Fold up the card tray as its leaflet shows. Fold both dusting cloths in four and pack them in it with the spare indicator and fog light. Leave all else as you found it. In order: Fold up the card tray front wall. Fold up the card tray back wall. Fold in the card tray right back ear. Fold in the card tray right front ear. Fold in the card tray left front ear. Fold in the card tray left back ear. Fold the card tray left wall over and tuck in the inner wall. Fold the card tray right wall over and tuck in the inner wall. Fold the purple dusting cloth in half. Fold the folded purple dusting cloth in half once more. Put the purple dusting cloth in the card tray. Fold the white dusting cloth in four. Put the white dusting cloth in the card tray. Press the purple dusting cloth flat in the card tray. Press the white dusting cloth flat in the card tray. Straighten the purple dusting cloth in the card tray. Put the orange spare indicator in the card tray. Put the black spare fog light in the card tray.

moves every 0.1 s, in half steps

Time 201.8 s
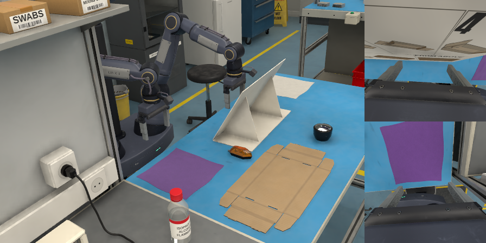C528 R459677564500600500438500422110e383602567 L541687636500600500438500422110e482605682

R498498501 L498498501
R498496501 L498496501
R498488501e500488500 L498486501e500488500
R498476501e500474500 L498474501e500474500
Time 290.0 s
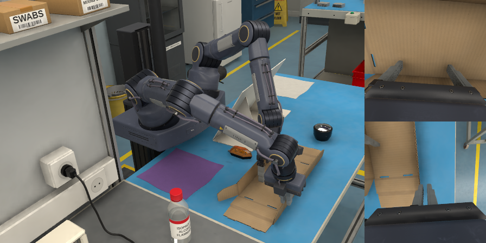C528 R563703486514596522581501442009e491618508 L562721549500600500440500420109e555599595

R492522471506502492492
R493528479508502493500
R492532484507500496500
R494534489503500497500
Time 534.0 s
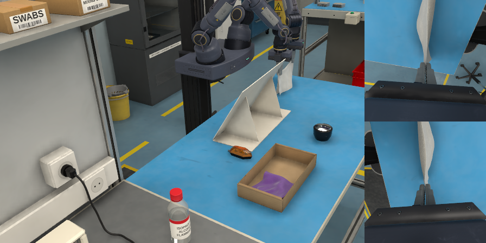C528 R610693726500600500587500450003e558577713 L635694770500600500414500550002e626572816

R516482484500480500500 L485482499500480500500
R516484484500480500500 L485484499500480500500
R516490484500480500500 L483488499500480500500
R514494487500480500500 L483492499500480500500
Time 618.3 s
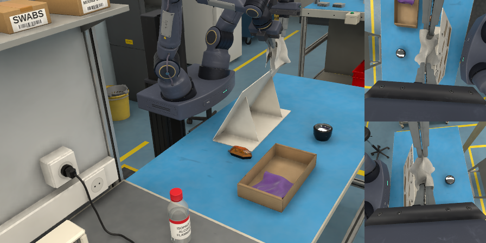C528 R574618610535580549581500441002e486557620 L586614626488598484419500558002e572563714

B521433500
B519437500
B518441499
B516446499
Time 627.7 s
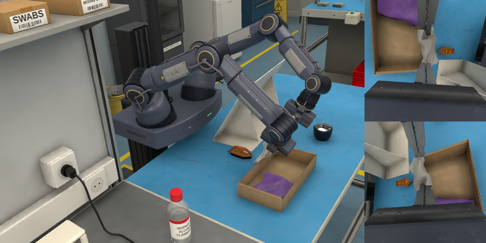C528 R567695548504576565573542446002e513601547 L579691565455589508426458553002e577603626

R518510485497500497500 L521512487497500497500
R518512485496500495500 L520514485496500495500
R520512485496500495500 L520516485496500495500
R519514487496500495500 L518516485496500495500
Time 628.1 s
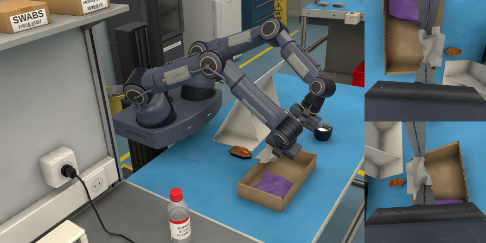C528 R571698545506578563575538445002e515605545 L584694562458590506425462554002e578607623

R519514487496500495500 L519516487498500494500
R517514488496500495500 L519516487498500494500
R514516487496500495500 L517520488496500493500
R515518489496500493500 L517520488493500492500
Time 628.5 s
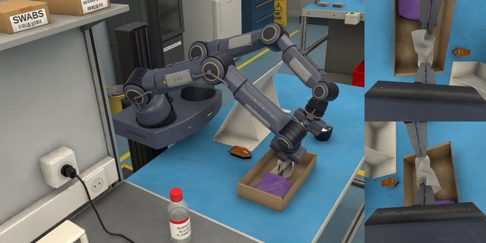C528 R575701542509579561576534445002e517610545 L588699559462592503424466555002e578611621

R514518491493500492500 L516522490493500492500
R514518491491500492500 L515522489493500492500
R512518492491500492500 L513524489495500491500
R512520492493500492500 L514524491495500491500
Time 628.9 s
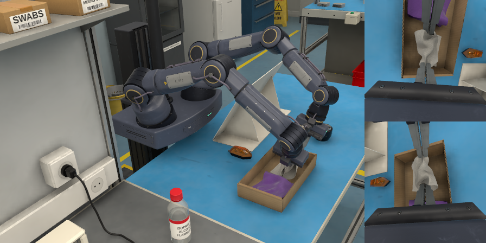C528 R578705540513582556578527443002e518612545 L591704556467594499422473557002e578614620

R509520490494500494500 L512526492492500490500
R508520493 L512526492492500490500
R508520493 L510526492492500490500
R507522496499500498500 L508526493492500490500
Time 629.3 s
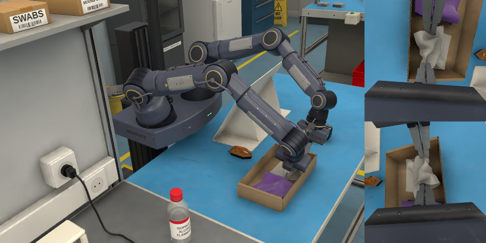C528 R580710538515583555578524443002e519617544 L594709554473596495421480558002e578615620

R505522496 L507526496492500490500
R503522497 L505528496492500490500
R501522497 L505526496492498490500
R501518497e497522492 L504522499495500491500
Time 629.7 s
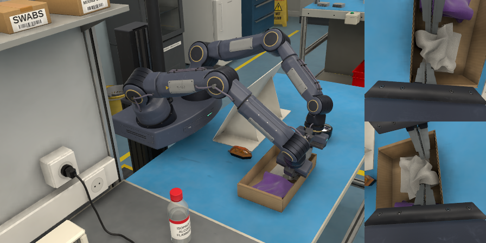C528 R582715537515582554579523443002e519622543 L595715553480597489419490558002e579616620

R499514498 L502516499496500495500
R500508500 L498512501499500496500
R498506501
hold
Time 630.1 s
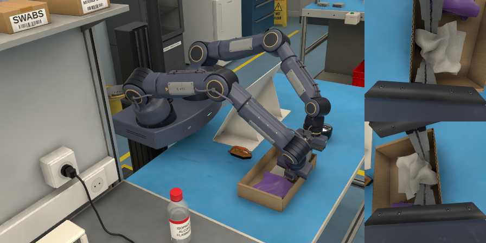C528 R582716537516582555579523443002e519624542 L596718553482598488419492559002e579617620

hold
R497504503
R497504503498500501512 L501500502500500500512
hold
R496502501 L498500501
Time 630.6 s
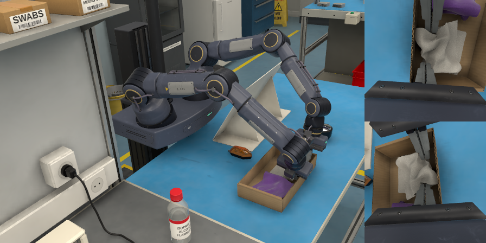C528 R582716537516582554578523442002e519624542 L596718553482598488419492559004e579617620

R496500499
hold
L499496503
hold
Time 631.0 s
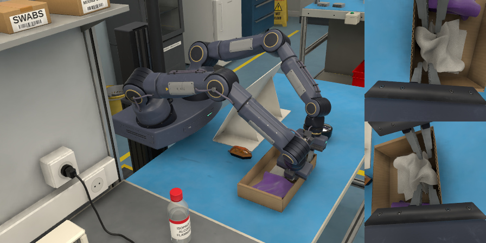C528 R582717537515583554578523442014e519624542 L596718553482598488419492559014e579617620

R496494499 L499492503
R496490495 L501488502
R495482491 L501478502
R493474485 L503468503
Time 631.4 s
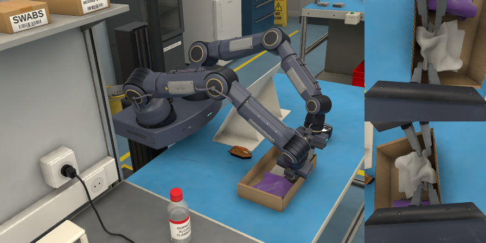C528 R581714535515583554578523442014e519622542 L596715553482598488419492559014e579615620

R491464480 L506456506
R490460476 L507450508
R489456474 L507446508
R490458476 L507450508500500500504
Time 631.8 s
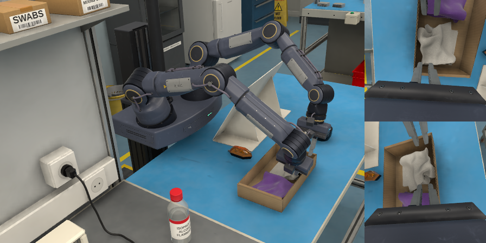C528 R580706530516583554578523442014e517618540 L598705555482598488419492558014e578609623

R489456474497500499500 L511450513501500497500
R485458475496500499500 L515452520502502495506
R482458479492498501500 L515456526504502494500
R481458481490498501500 L517458530506502494500
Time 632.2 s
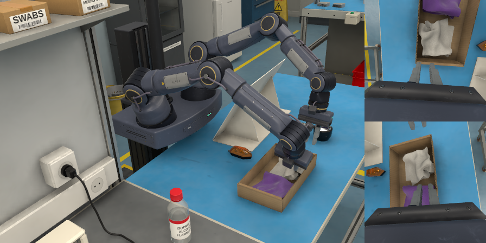C528 R577697525515585550579520442014e515612540 L602695559486599491420494559020e577603627

R480458484486498503500 L519458531506502492500
R477460482484498503500 L519460531506502492505
R477458482482498502500e498460526 L519460531506502492500
R475458481482498502500 L521460531506502492500
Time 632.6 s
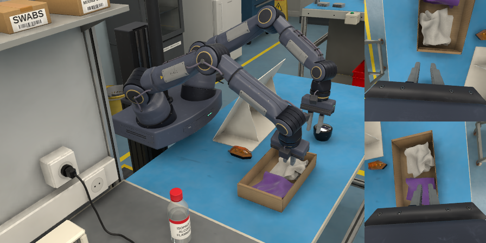C528 R573689521513591540579515441014e513602544 L606687565491599495420496560025e576596630

R475458483482498504500 L519460531506502492500
R475458483482498504500e499468534 L519460531508502491504
R476460485484498503500e501472535 L519462530508502491500
R478464486486498503500 L518464528506502492500
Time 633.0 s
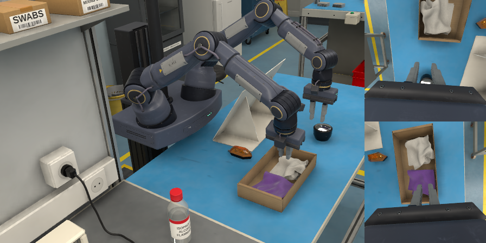C528 R568681517511595530580510440014e512594551 L610679571497600499421498561029e573591634

R483474489490498501500 L512474521502502495500
R489482493492498501500 L506482513
R495490498 L503492508501500497500
hold
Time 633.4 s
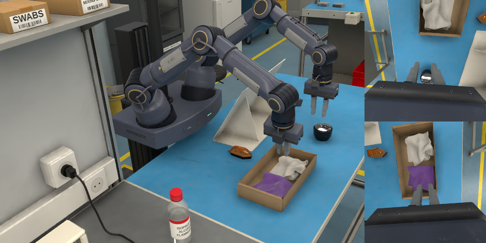C528 R566677516510596525580507441014e510590554 L612676574500600501421500562029e572588636

hold
hold
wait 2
R498502505
R499508511498498501497e511506513
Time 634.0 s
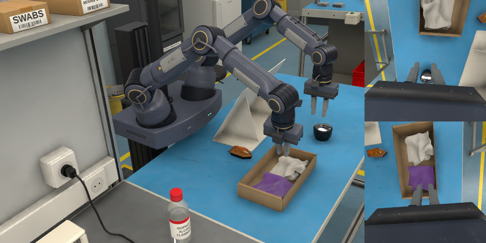C528 R566678516510596525580507441014e511590554 L612676574500600501421500562029e572588635

R500514519494498502500
R503522528492498503500
R505532539491496503500
R505538547489496504497
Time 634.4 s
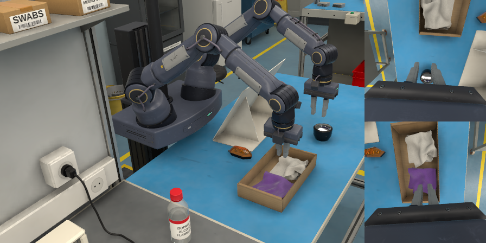C528 R567682521508598521581506442011e513590560 L612676574500600501421500562029e572588635

R507542551487496505500
R506540549487496505500
R506540549489494504500e522518554
R506542549489494504494
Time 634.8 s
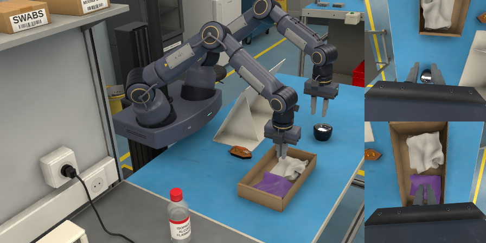C528 R569693533503599511584503445000e518592571 L612676574500600501421500562029e572588635

R507542551487496505500
R506542549487496505500
R505546545491496503500
R505552539492496501500
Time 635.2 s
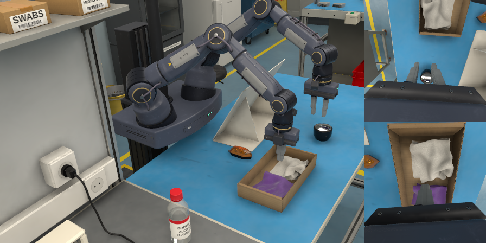C528 R571701542500600503585501447000e522597582 L612676574500600501421500562029e572588635

R505556526494498500500
R501560516
R501556508
R500542506500500500500
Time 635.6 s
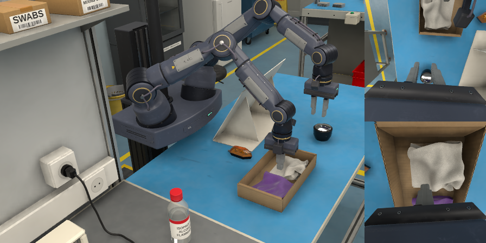C528 R572715546500600500585500448000e525605585 L612676574500600501421500562029e572588635

R499526504
R497516503
hold
hold
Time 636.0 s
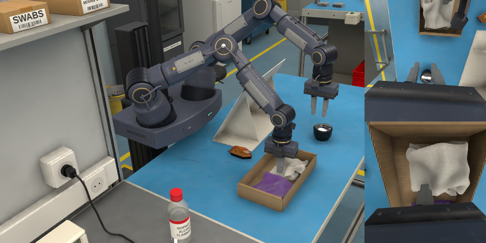C528 R572718546500600500585500448000e526608585 L612676574500600501421500562029e572588635

hold
hold
hold
R497498497
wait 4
R498500501
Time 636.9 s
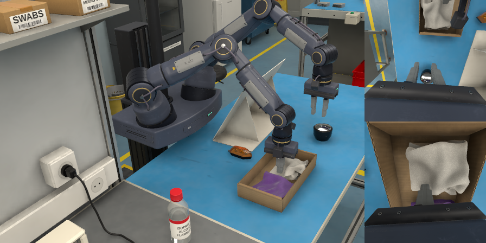C528 R572718546500600500585500448000e526608585 L612676574500600501421500562029e572588635

R498502501
hold
hold
R498500501
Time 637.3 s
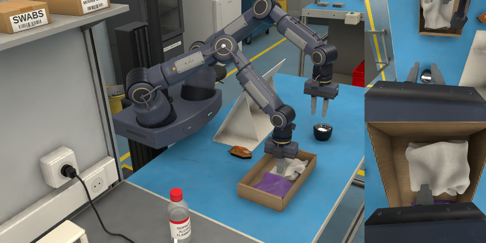C528 R572718546500600500585500448000e527608585 L612676574500600501421500562029e572588635

R498502501
hold
R497502499
hold
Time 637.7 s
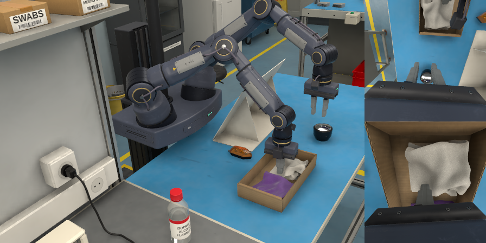C528 R572719546500600500585500448000e527608585 L612676574500600501421500562029e572588635

hold
R498500501
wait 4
R497500499
hold
R498502501
R498502501
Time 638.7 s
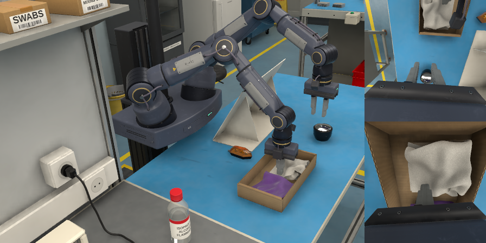C528 R572719546500600500585500448000e527609585 L612676574500600501421500562029e572588635

hold
R498502501
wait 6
R496500501
R496500501500502500500
R495500504500504500500
R496500506500506500500
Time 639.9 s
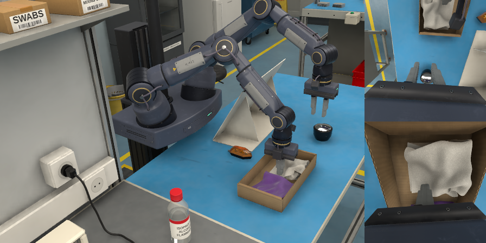C528 R572720546500600500585500447000e527609585 L612676574500600501421500562029e572588635

R494500508500506500500
R495502510500508500500
R495500510500508500500
R495500510500508500500
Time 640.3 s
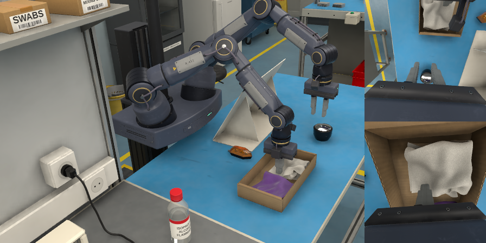C528 R571720548500600500582500442000e527609587 L612676574500600501421500562029e572588635

R495502510502510499500
R495502510502510499500
R495500510500510500500
R495500510500510500500
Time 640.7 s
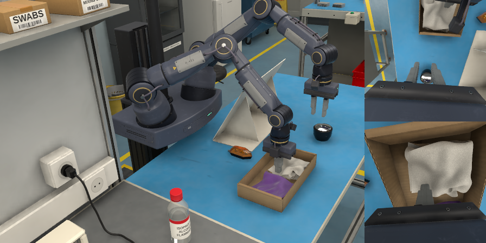C528 R571720549500600500578500437000e527609589 L612676574500600501421500562029e572588635

R495500510501508502500
R497500510501508502500
R497502510500508500500
R496500508502506499500
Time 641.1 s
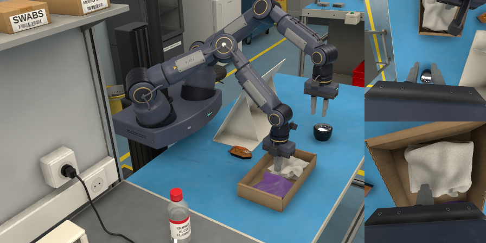C528 R571720551500600500573500432000e527609591 L612676574500600501421500562029e572588635

R496500506502504499500
hold
hold
R499500503
R499500503500500500500
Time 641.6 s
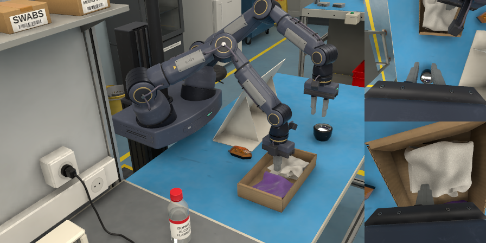C528 R570720552500600500572500430000e526609591 L612676574500600501421500562029e572588635

hold
hold
R498496501
R497490499
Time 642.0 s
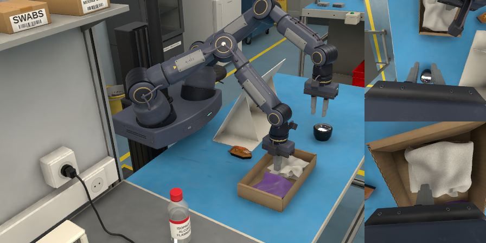C528 R570719552500600500572500430000e526609591 L612676574500600501421500562029e572588635

R495482498
R492478494500498500500
R483484489500496500500
R477494482500494500500
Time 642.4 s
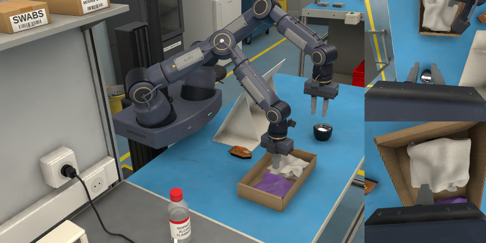C528 R568716550500600500573500432000e525606591 L612676574500600501421500562029e572588635

R474498479500492500500
R475500481500492500500
R480506484500492500500
R483512489
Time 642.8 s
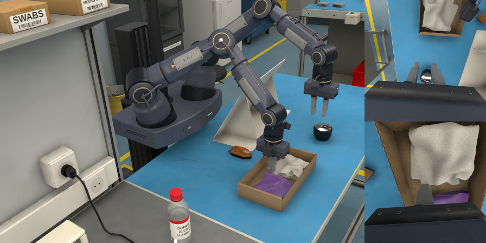C528 R564717547500600500577500436000e525604588 L612676574500600501421500562029e572588635

R490514495500498500500
R496510499
R498504501
hold
R497500499
hold
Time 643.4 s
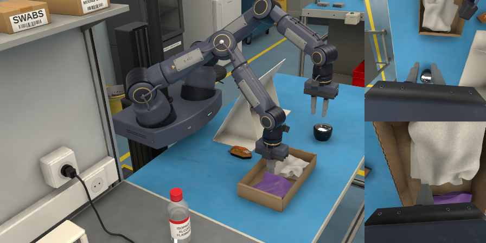C528 R563719546500600500577500436000e525605587 L612676574500600501421500562029e572588635

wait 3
R498500501
R498502501
hold
R498502501
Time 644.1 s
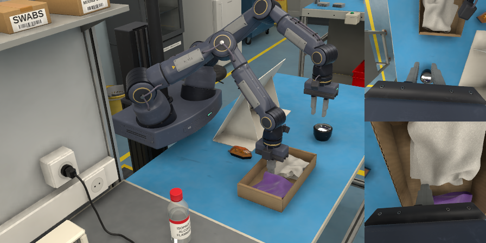C528 R563720546500600500577500436000e525605587 L612676574500600501421500562029e572588635

hold
R498502501
hold
R496502499
R496502501
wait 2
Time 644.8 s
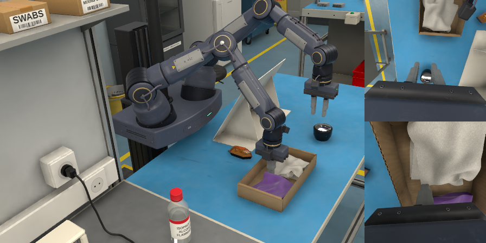C528 R563720546500600500577500436000e526606587 L612676574500600501421500562029e572588635

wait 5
R497502503500502500500
R496500506500504500500
R496500508500504500500
R496502506500504500500
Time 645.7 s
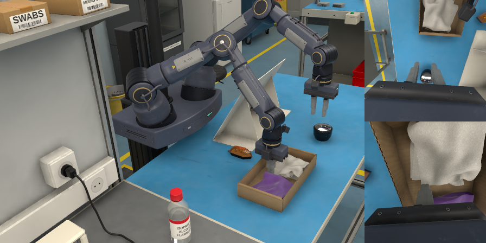C528 R563720547500600500576500435000e526606588 L612676574500600501421500562029e572588635

R496502506
R496500508501504502500
R496500508501504502500
R496502508500504500500
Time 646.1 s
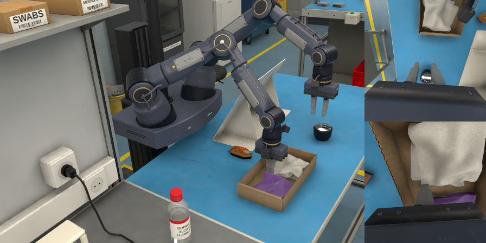C528 R563720548500600500574500432000e526606589 L612676574500600501421500562029e572588635

R496502506500504500500
R496500508502504499500
R496500506502504499500
R496502506500504500500
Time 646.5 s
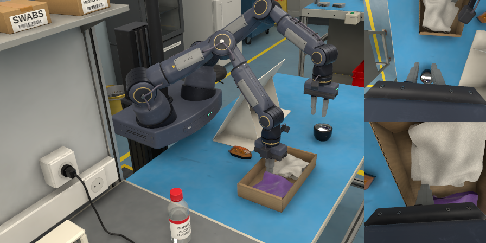C528 R563720549500600500571500430000e525605589 L612676574500600501421500562029e572588635

R498502505500504500500
R498500505
hold
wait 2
R496498501
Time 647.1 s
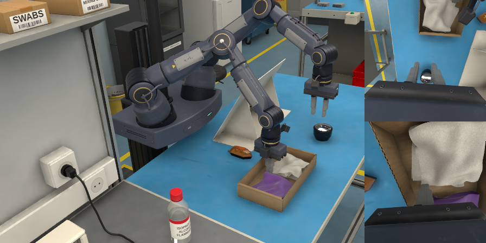C528 R563720550500600500570500429000e525605590 L612676574500600501421500562029e572588635

R498492501
R498484501
R497478499498502501500
R496474493
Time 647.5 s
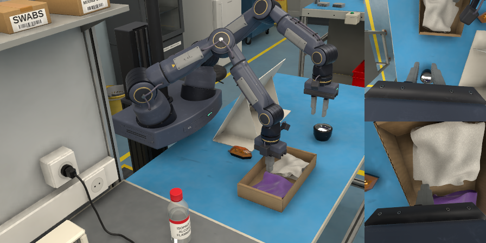C528 R563718550500600500570500429000e525604591 L612676574500600501421500562029e572588635

R495472487500500500500
R495474480
R492480475
R488488472
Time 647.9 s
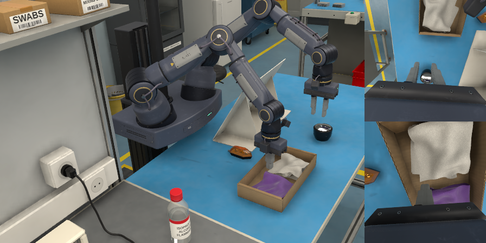C528 R562713546500600500570500429000e523601590 L612676574500600501421500562029e572588635

R487494473
R485498475
R487500479
R490500484
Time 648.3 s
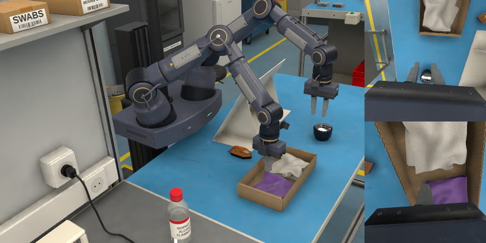C528 R559712541500600500570500429000e523600586 L612676574500600501421500562029e572588635

R495498491
R496498495
R497502499
R498504501
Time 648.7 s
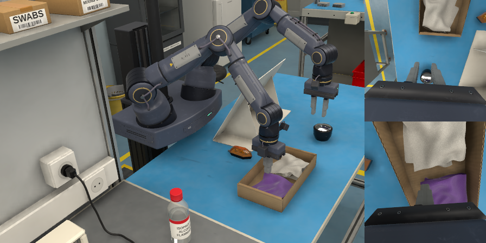C528 R559712540500600500570500429000e523600585 L612676574500600501421500562029e572588635

R498506501
R498508501
R498508501
R501506502
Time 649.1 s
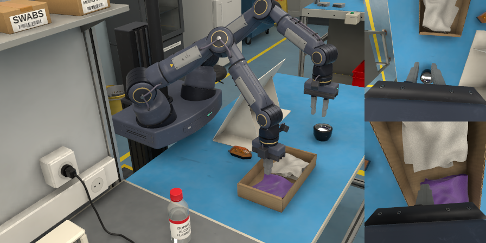C528 R559714540500600500570500429000e524601585 L612676574500600501421500562029e572588635

R501506504
R502504506
R502502506
R504502507
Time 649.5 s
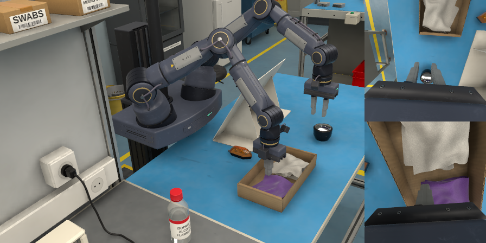C528 R560715541500600500570500429000e524603585 L612676574500600501421500562029e572588635

R504504507
R504504505
R502502506
R501500504
